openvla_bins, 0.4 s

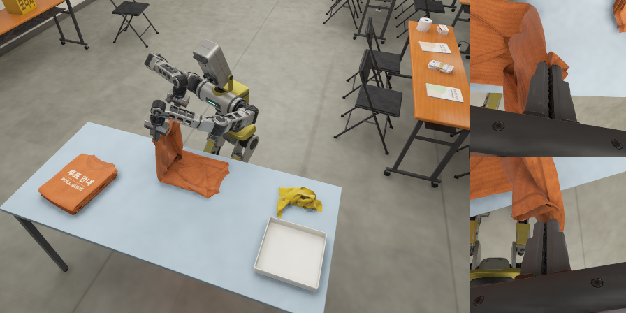R -320 -249 1757, -23 62 75, -92 -39 4, 2. L -395 -90 1602, -24 62 75, -92 -40 4, 2. Base. Camera 1430, 1 -69 -72

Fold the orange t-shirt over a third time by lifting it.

131 131 129 128 128 128 0 131 131 129 128 128 128 0 128 128 128
